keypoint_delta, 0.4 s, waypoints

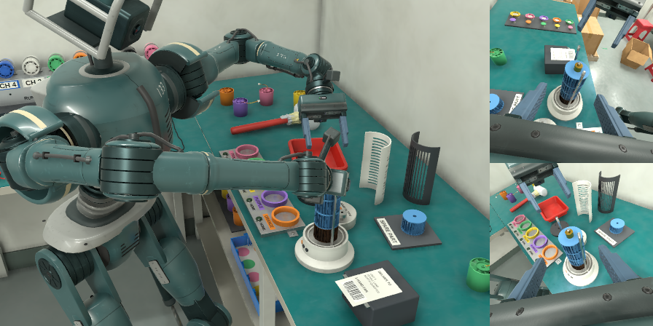R 151 606 927, 26 56 79, 95 0 -31, 83. L 182 612 1107, 5 56 -82, -100 0 -6, 75. Base. Camera 871, -1 52 86, 100 2 0

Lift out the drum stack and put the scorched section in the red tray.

R500500500507500498494500502 L490501495499494496499495495 B500500500
